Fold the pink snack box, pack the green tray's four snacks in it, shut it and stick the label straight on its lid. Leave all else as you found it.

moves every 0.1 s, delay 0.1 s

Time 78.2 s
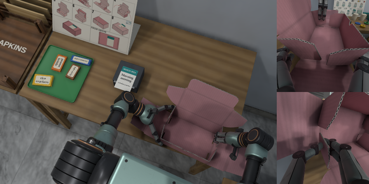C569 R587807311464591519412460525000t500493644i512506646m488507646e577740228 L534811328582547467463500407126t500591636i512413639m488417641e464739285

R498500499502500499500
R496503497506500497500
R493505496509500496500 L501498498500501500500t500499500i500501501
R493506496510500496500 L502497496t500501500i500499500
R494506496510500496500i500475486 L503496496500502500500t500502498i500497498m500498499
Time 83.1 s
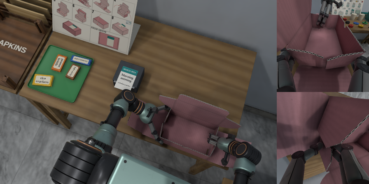C569 R583811313474586543406467510001t500491643i512511647m488508647e568741218 L533809329581547466461500408126t500584639i512422643m488424645e464739285

Rt500497500i500502499m500503499 Lt500497502i500503502m500501501
Rt500492501i500506499m500507500 Lt500498501m500501500
Rt500490501 Lt500499501i500502501m500501500
Rt500495501i500503500 Lm500500499
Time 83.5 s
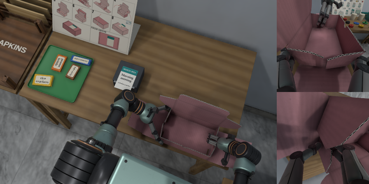C569 R584812313474586543406467510011t500486644i512514646m488513646e568741218 L533809328581547466462500408126t500586638i512419643m488423644e464739284

R500497499t500496501i500504501m500505501 Lt500498501i500502501m500499500
R499477496m500504500 Lt500498501m500498499
R500455492499501501500t500497500i500504500m500505500 Li500502501
R512453483492503506500t500497500i500503500m500504500 L500501498
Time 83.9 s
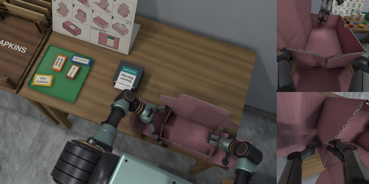C569 R583805313474586543406467510021t500480645i512518647m488518647e567741217 L534809328581547466461500408126t500588638i512418642m488421643e464739284

R528468473484505511500t500497500i500503500 Lm500499500
R542483468480506514500t500497500i500503500m500503500 L501501499
R551492466478507516500t500497500i500503500m500503500
R557497470484505512500t500497500i500503500m500503500 L501501499
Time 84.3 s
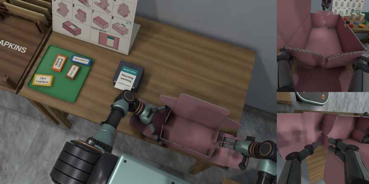C569 R595794301463589526414456526028t500477645i512522647m488522647e581741213 L533809328581547466461500408126t500588638i512418642m488420643e464739285

R559499478493502506500
R558507482
R551517485500500501500
R536534489
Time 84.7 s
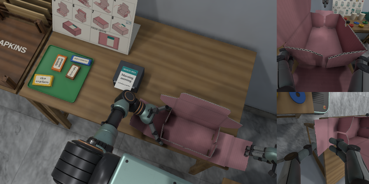C569 R619796291455588518419452533033t500475645i512524647m488524647e606735211 L534810328581547466461500408126t500588637i512417642m488420643e464739285

R516546494
R503536497
hold
R499501500
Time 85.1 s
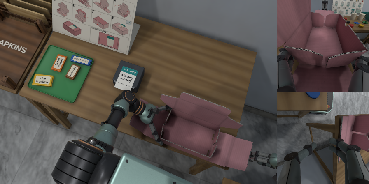C569 R626810289454587518419451533033t500474645i512524647m488524647e610734216 L534810328581547466461500408126t500588637i512417642m488420643e464739285

hold
Rt500503500i500497500m500497500
R503501498501501501500t500505499i500495499m500495499
R504503498502501503500t500502500i500498500m500498500
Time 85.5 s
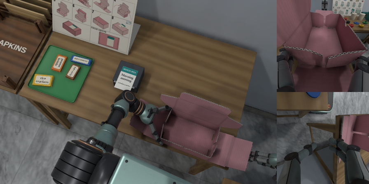C569 R626810289455587518419451533030t500476645i512523647m488523647e609734217 L534810328581547466462500408126t500588637i512417641m488420643e464739285

R492503503502500505500t500506499i500495499m500495499
R476502509503500507500t500496500i500504500m500504500
R474499510503500507500
R479497507503500507500t500496501i500505501
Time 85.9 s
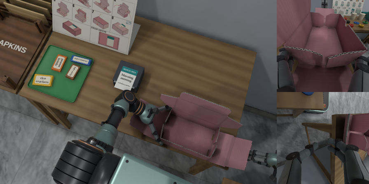C569 R621812291448583522424444532027t500478645i512521646m488521646e609734218 L534810328581547466461500408126t500588637i512417641m488420643e464739285

R485495505503500507500t500495500i500505500m500507500
R488495504502500507500t500496500i500504500m500506500
R489495504502500506500t500494500i500506500m500509500
R488495504503500507500i500504500
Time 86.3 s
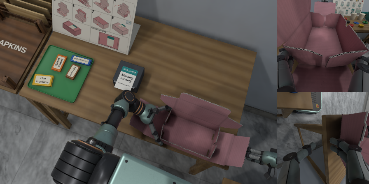C569 R615810294439575525430434529041t500471645i512528647m488530646e607735220 L534810328581547466461500408126t500589637i512417641m488420643e464739285

R487495504504500508500t500495500i500506500m500508500
R486495505504500509500t500496500i500504500m500506500
R482494506504500511500t500494500i500506500m500509500
R478493508505500514500t500495500i500505500m500508500
